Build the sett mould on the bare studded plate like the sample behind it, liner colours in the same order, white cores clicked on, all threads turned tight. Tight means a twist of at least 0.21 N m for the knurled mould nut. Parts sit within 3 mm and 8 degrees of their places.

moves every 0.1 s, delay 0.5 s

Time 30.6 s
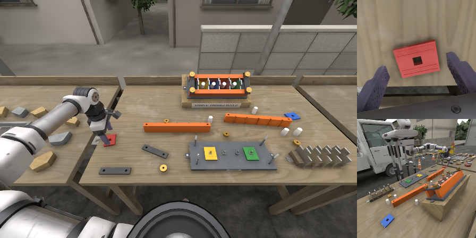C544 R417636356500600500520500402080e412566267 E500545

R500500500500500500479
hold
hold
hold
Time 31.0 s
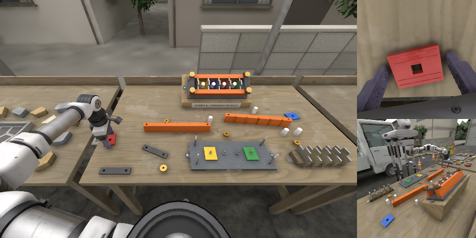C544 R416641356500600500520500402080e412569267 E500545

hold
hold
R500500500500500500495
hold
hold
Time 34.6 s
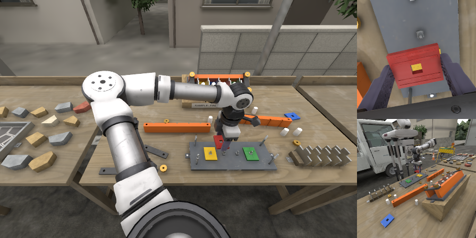C544 R551622336499600500501500400063e462551325 E500545

hold
hold
hold
R500501500
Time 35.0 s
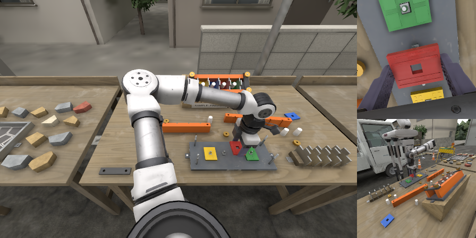C544 R566629333499600500499500400063e477554332 E500545

R500503500
R500505500500501500500
R500505500
R500505500
R500505500
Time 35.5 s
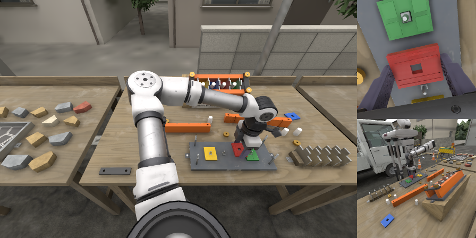C544 R567630333500600501499501400063e477555332 E500545

R501505500
R501504499
R500505500
R499505500
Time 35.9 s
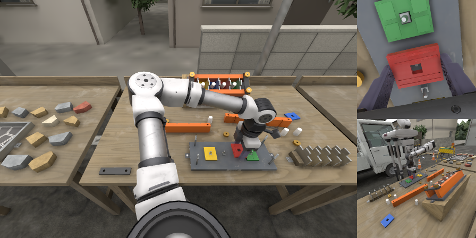C544 R567632333500600501498501400063e477556333 E500545

R500505500
R500505500
R500505500
R500505500
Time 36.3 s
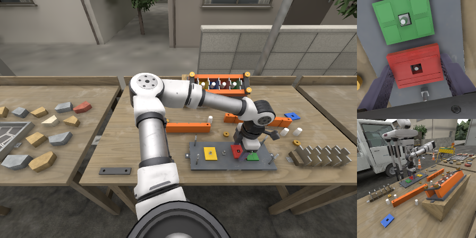C544 R567634333500600501498501400063e478557333 E500545

R500505500
R500504500
R500503500
R500502500
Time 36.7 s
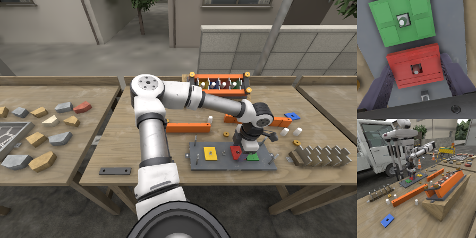C544 R567637333500600501498501400063e478558333 E500545

hold
hold
R500501500500500500511
hold
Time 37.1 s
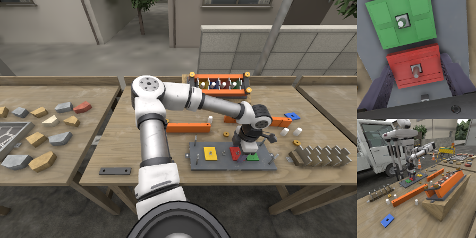C544 R567638333500600500498500400063e478559334 E500545

hold
hold
hold
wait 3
R499489502
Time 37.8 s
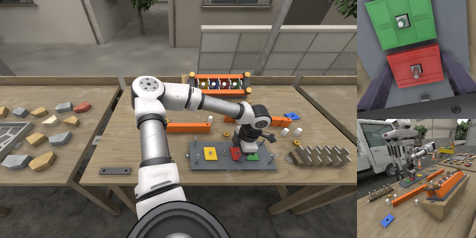C544 R567638333500600500498500400074e478559334 E500545

R498478506500500500468
R493474518
R488478531
R485485540
R484492544500499501500
R484495546
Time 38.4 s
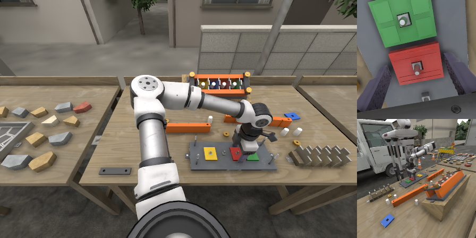C544 R566634334500600500498500400074e477557333 E500545

R483496546
R483496546
R483496546500500500500
R484496544
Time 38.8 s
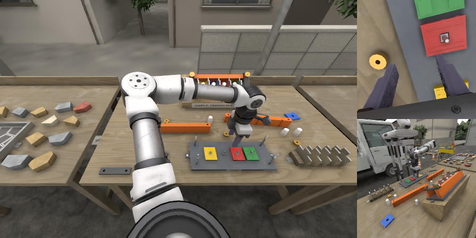C544 R561627350500600500499500400042e473555331 E500545

R485497541
R488497534
R491497525
R495498514
